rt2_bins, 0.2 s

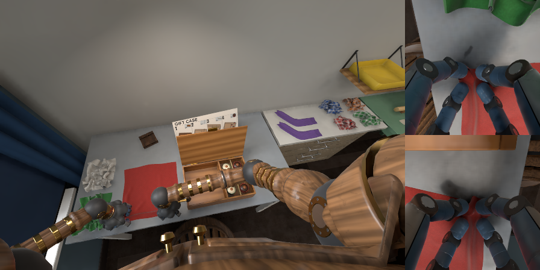R 296 130 18, 0 0 -100, -70 71 0, 23, tips 0 -21 178, 20 -1 179, 0 22 178, -22 0 178. L 301 392 18, 0 0 -100, 71 70 0, 21, tips 0 20 178, 23 0 179, 1 -21 179, -21 0 179. Base. Camera 103 -11 1010, 55 -11 -83, -19 -98 0

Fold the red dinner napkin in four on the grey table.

0 128 129 129 128 128 128 234 128 130 129 126 129 128 128 126 129 130 128 129 129 126 128 128 128 128 239 128 126 128 126 128 128 128 131 128 130 128 128 128 128 128
